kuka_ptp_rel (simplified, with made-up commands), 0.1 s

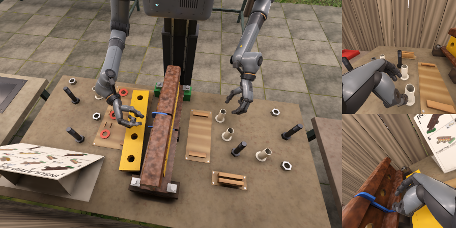R joints -11 17 -9 106 73 -45 24, 496 -106 126, 3 95 -30, 98 -9 -18, 7, tips 17 29 124, 25 63 125, 6 43 73, -13 42 96. L joints -49 43 -12 126 -5 -20 85, 344 305 100, 29 -47 -83, -86 -51 -1, 48, tips 17 -15 123, 26 -79 125, 6 -79 125, -13 -40 67. Torso joints 773. Base. Camera 840 87 795, -51 -8 -86, -15 99 0

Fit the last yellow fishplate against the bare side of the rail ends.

R: PTP_REL {A1 1.56, A2 0.93, A3 -1.62, A4 0.90, A5 -7.54, A6 -0.87, A7 3.65}
R: GRIP(29.4)
R: SET_thumb({thumb_x 0.2, thumb_y -5.8, thumb_z 0.1})
R: SET_index({index_x 0.6, index_y 5.5, index_z 0.2})
R: SET_ring({ring_x 0.2, ring_y -0.2, ring_z -1.5})
L: GRIP(47.6)
